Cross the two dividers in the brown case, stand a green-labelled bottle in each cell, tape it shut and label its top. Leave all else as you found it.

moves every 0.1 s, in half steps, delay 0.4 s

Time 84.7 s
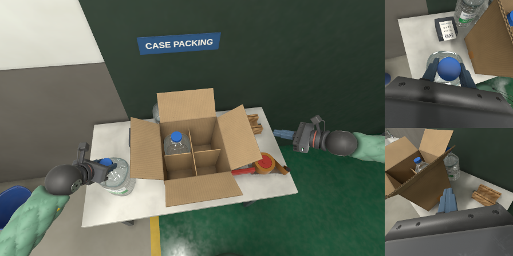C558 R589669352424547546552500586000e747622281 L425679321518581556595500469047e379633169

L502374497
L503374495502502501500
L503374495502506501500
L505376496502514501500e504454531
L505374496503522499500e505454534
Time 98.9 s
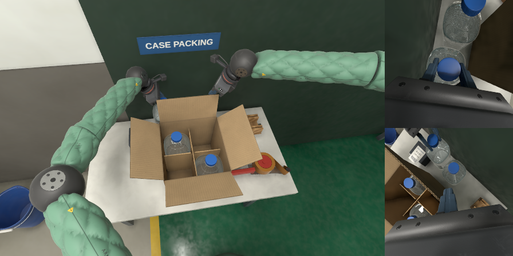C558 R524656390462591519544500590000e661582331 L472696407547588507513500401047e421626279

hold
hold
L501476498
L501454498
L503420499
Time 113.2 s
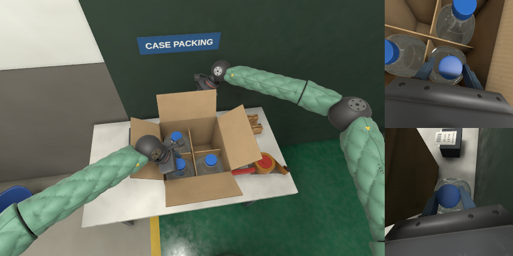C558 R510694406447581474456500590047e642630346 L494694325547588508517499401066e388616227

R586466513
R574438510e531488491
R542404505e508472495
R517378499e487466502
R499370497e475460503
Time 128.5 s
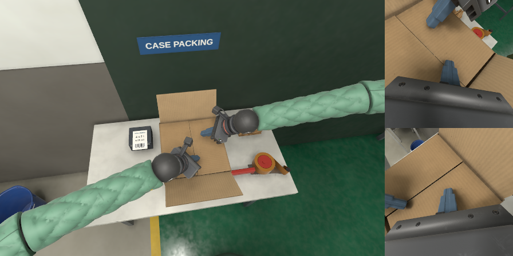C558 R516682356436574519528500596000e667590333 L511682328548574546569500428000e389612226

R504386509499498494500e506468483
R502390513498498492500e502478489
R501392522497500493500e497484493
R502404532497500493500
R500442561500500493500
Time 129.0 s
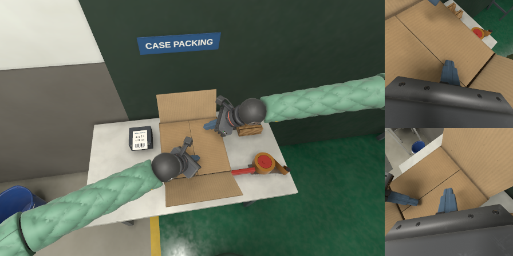C558 R518666357437575519528500596000e671582328 L511682328548574547569500428000e388612226

R496476594500500493500
R493498609497500493500
R493500609497502493500e446540534
R495502607500502493500e440534531
R496510597501500494500e440538531
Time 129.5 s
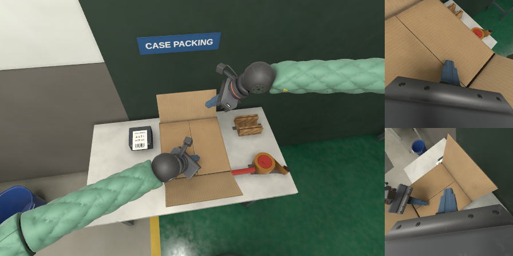C558 R518641366442580517527500596000e671577325 L511682328549574547569500428000e388612226

R498546574499500494500e448548531 L502498497
R502580542499500494500
R505584515500502493500
R507568493
R512524458501498498500
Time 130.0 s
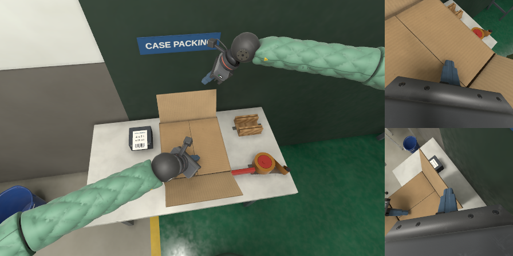C558 R515642395448584515527500596000e659586333 L511682328549574546569500428000e388612226

R519490427502496501500
R523476410501494506500e537482486
R525486403500492507500e542490486
R525500400500490507500
R525516403500488507500
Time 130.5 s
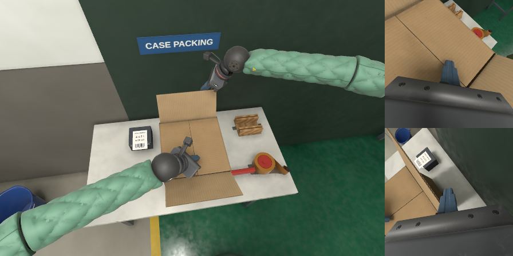C558 R516660398452587513527500596000e657592336 L511682328549574546569500428000e388612225

R522540419501484510500
R520564437502482513500
R518580459500480514500e532580517
R514580481500480514500e522592521
R509572496500482512500e515592521
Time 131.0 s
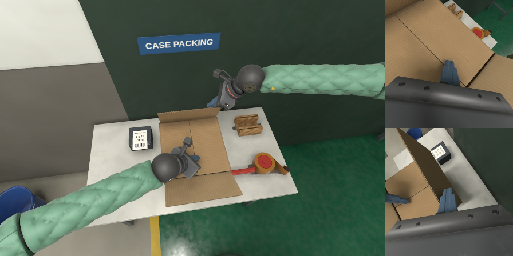C558 R522659372446583511519500598000e671588330 L511682328549574547569500428000e388612225

R507556507501486510500e507574516
R505530508501492506500e501544510
Re495528508
hold
hold
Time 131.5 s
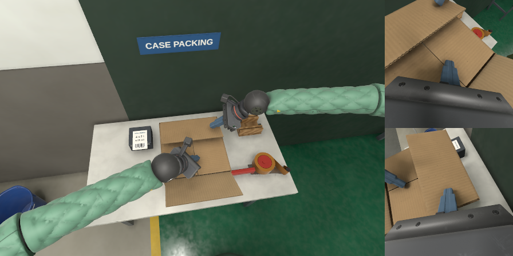C558 R526677362435576501502500600000e681606333 L511682328548574547569500428000e388612226

L499474494
L496446491500502500500
L494418482499510502500
L494400475499520502500e497472470
L496392472500528504500e497480475
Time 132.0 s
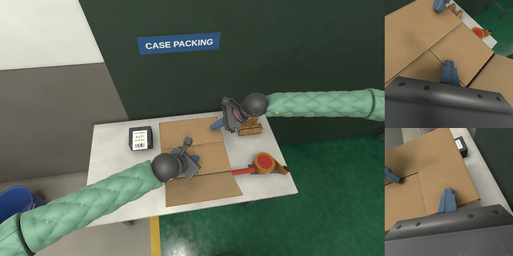C558 R526681363433574499498500600000e683611333 L511682328548574547569500428000e388612226

L497396463500534504500e498490480
L491428438498536503500e489510465
L480466415498534503500e480528445
L475486397498536503500e477538434
L473496389498536503500e481540432
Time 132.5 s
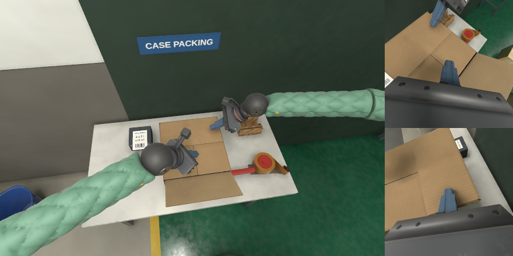C558 R526681363433574499498500600000e683611333 L508661323553575540559501419000e387607217

L473500389498534503500e483540428
L474504390500534504500e487542430
L475510393499536506500e489536434
L476524403497536505500
L483556428497536505500
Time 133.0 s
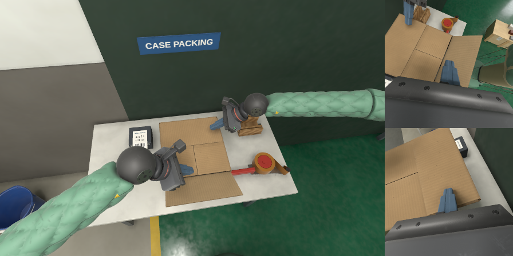C558 R526681363433574499498500600000e683611333 L503650300560577520529502404000e382613199

L490586456497534505500
L492582483498528503500
L492558505499520502500
L496506533499508502500e504480547
L500464557500496500500
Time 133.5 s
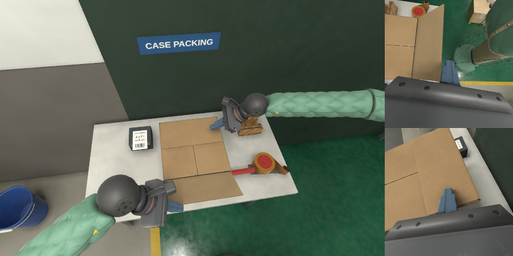C558 R526681363433574499498500600000e683611333 L496657274560580499497502400000e379624182

L502444577501486498500
L502452588500480496500
L501464597500476496500
L499476600503474495500e510476556
L499486600504470493500e510480551
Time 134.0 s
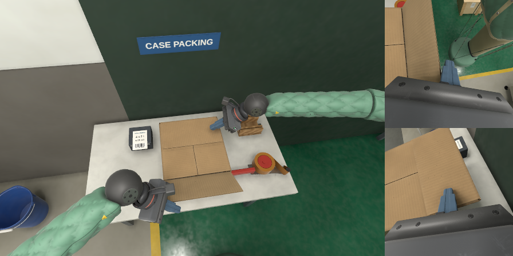C558 R526681363433574499498500600000e683611334 L494665279559580491483501401000e380623188

L500496594503466492500e509488546
L502508584503464492500e508496540
L502518577504462493500e508498536
L502526569504462493500e505500529
L503534563503464492500e504502528
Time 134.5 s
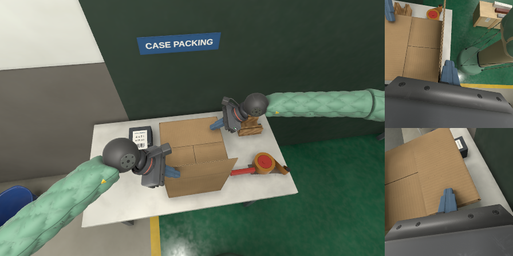C558 R526681363433574499498500600000e683611333 L493657305563577505506502400000e382617202

L504544554504464490500
L505552545504464493500
L506552532504466493500
L507550526504470493500
L506546525503474495500e506496528
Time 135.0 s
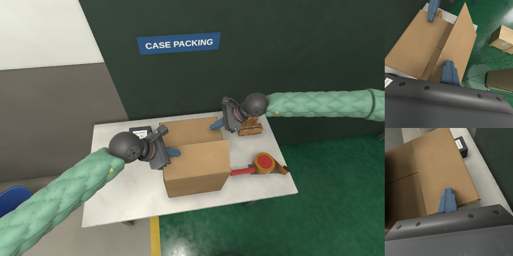C558 R526681363433574499498500600000e683611333 L492664326563573528539502408000e383616209

L503538525500480496500e511492535
L502522532499488497500
L498508534500494500500
L499502521
L501502506
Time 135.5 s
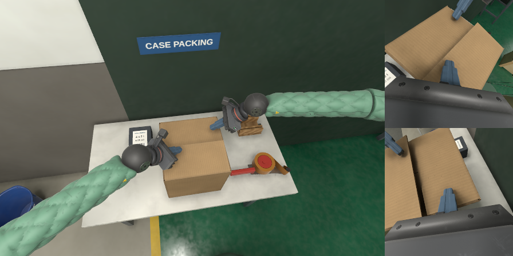C558 R526681363433574499498500600000e683611333 L493678335556567548565501424000e384617213

hold
hold
R506478501
R514452500497502501500
R526446493490508508500
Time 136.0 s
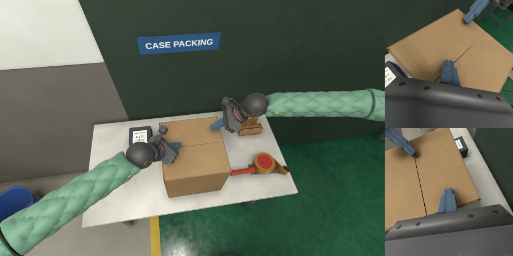C558 R526681363433574499498500600000e683611334 L492681342554566552569500428000e385616218

R533458485483514516500
R538472484479518522500e555532480
R537486483476518523500
R535490482476518523500
R532490482476518523500
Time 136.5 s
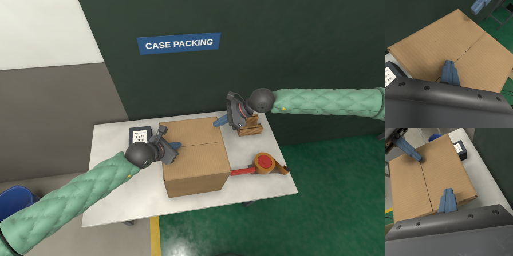C558 R530673362430571498502505600000e687610331 L492681342554566552569500428000e385616218

R532490482476518523500
R532490482476518523500
R531488484476518523500
R531488484476520523500
R534490483476520523500
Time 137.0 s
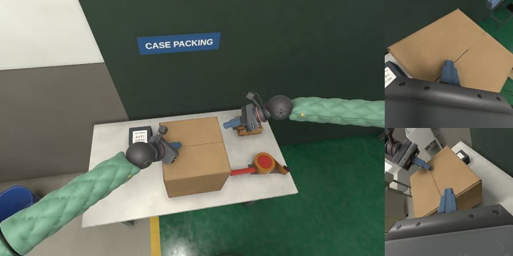C558 R539669358416554498516529594000e703618324 L492681342554566552569500428000e385616217

R534490483478518524500
R533490485479518522500
R533488485477518521500
R533488485476518523500
R534490483476518523500
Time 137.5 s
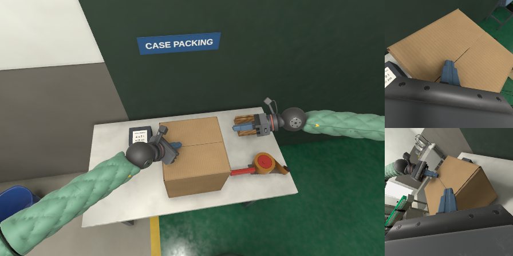C558 R548667354407535504523553581000e717627316 L493681342554566552569500428000e385616217

R533492485477518521500
R533494485476520520500
R535498486474522519500
R532504487474522515510
R526514488474522507508e512478489
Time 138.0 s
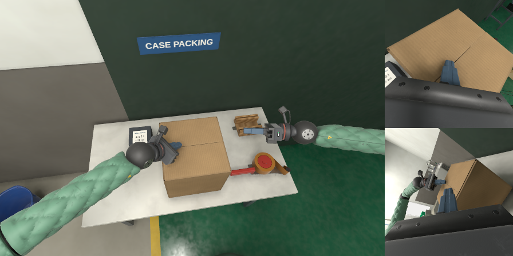C558 R557664350403517515523574563000e729638306 L493681342554566552569500428000e385616218

R521524492474524500510e502460497 Le503504514
R517532496475524494500e493452507
R514538497474522489504e483444516
R513540498473522486500e478442520
R512540496473522486504e471436524
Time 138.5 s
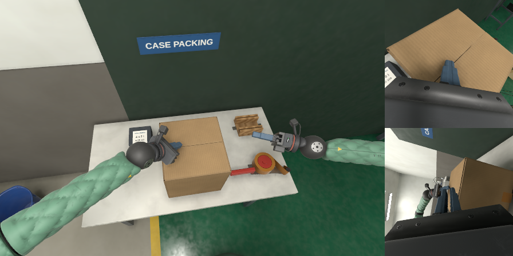C558 R565667348406511532523590538006e736638297 L493681342554566552569500428000e385616218

R512540496473522486500
R513538498473524486504e467450527
R512540496473524486500e472476525
R512540496472524485504e474490526
R512538496472522485500e474494526
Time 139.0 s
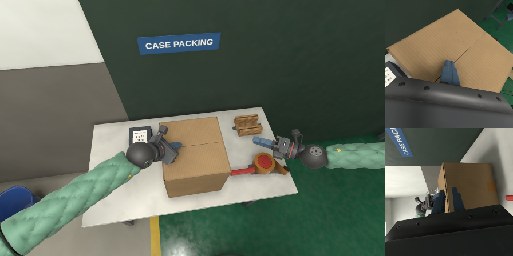C558 R569678347417530546538592509018e734624299 L493681342554566552569500428000e385616218

R512536496473522486503e474498526
R513536494473522486500e469492528
R514536492473522486504e466490528
R513536494473522486500e465488530
R513536494473524486504e461484532
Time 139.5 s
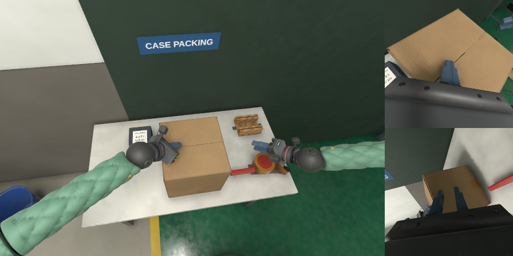C558 R573689347433553552548584476029e728617304 L493681342554566552569500428000e385616218

R513534494473524486500e459488531
R514536492473522486504e466508528
R512534491473522486500e470512529
R514534490473522486503
R515536491473522486500
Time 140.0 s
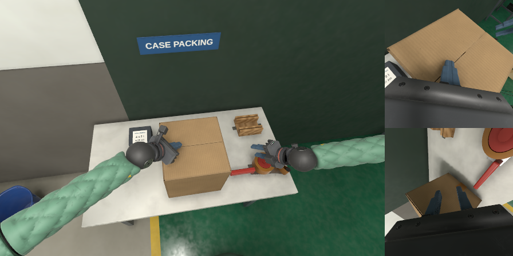C558 R576700346452573548550568446037e721615311 L493681342554566552569500428000e385616218

R515538491472522485505
R514536490473522486500
R512536489473522486504
R514536490473522486500
R515536488473524486504
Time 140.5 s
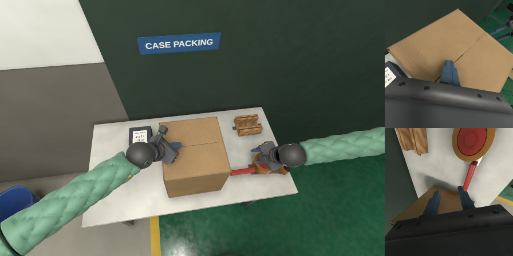C558 R580710344472589535543545422049e713615317 L493681342554566552569500428000e385616218

R515538488473524486500e460506527
R515538488473522486503e461508525
R514532490477518488500e470512521
R511524490482514491500
R506512494492508495500
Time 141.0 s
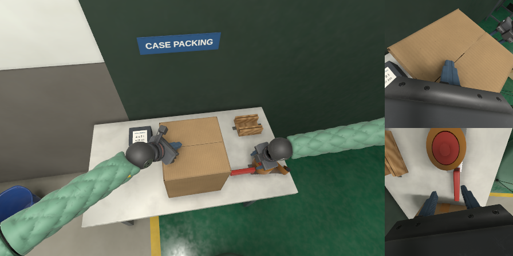C558 R583721341491598515528517406057e704615323 L492681342554566552569500428000e385616218

hold
R503498499500500500500
hold
R501502498500500500497
R501524498
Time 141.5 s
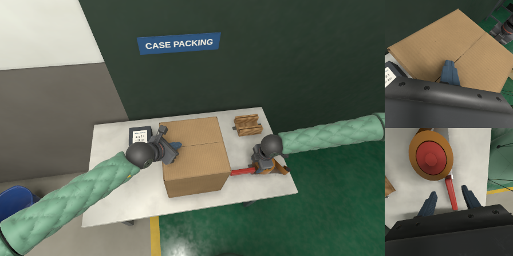C558 R585728339500600500516500401060e698617327 L492681342554566552569500428000e385616218

R501552498500500500492
R503574499e477542518
R501582498500500500494
R501566498e487556513
R501546498e502566504
R504524498
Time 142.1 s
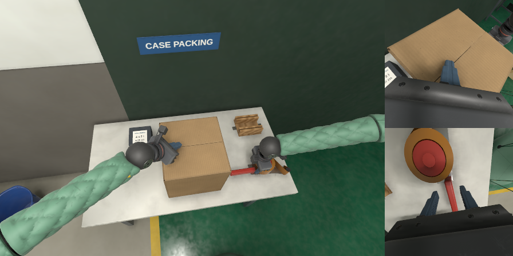C558 R585734339500600500516500401052e697621329 L492681342554566552569500428000e385616218

hold
hold
R499498497502500501460
R501498498500500500460
R501498498500500500460
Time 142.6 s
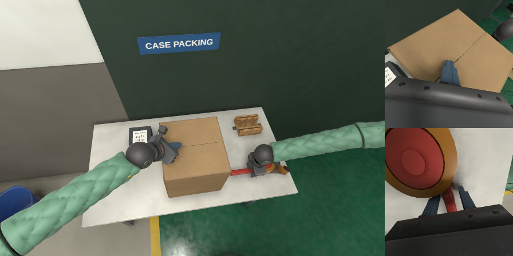C558 R585750339501600500516500401046e695633331 L492681342554566552569500428000e385617217

R501498498500500500473
R501498498
hold
hold
hold
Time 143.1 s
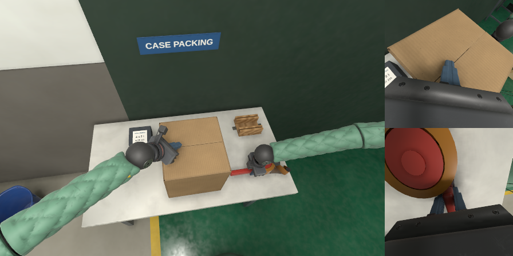C558 R585750339500600500516500401022e695633331 L492681342554566552569500428000e385617217

hold
R503472499
R501442498
R498418499503502502500
R494408501506504506500e515458488
R487412506511510512500
R478416510517516518500
R474430507520520522500
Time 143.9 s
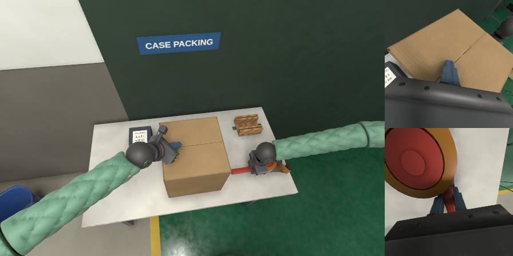C558 R585742339499600500516500401022e697631329 L493681342554566552569500428000e385617217

R472434511521520523500
R475438510521520523500e512494489
R473438509523520524500e511496490
R475438510521520523500e507502493
R475436510521522523500e505504496
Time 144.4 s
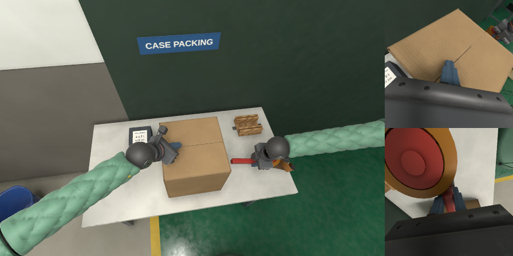C558 R580721341485598514501515401022e705623324 L492681342554566552569500428000e385616217

R476438509521522523500e503506499
R475438510521520523500e496508502
R475436510523520524500e492510505
R476436509523520524500e489512507
R476436509521520523500e484512511
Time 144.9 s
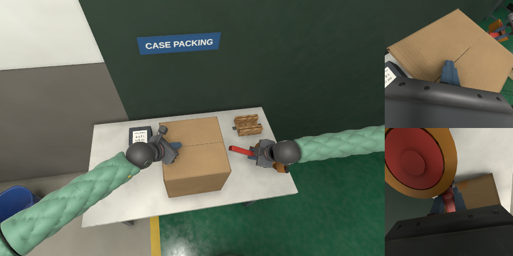C558 R572705344469587538476532408022e710623320 L493681342554566552569500428000e385616217

R476440509521520523500e479514515
R476440509523522524500e478516520
R476440509523522524500e472518523
R476446509521520523500e466518524
R476448509521520523500e463518526
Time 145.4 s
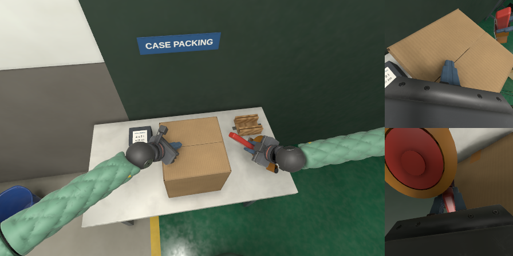C558 R565688347460569560452540422022e710625321 L493681342554566552569500428000e385616217

R477446507523522524500e456520529
R480448506521522523500e456520529
R480450506521520523500e452514529
R480448506523520524500e444512529
R481450507521522523500e446516530
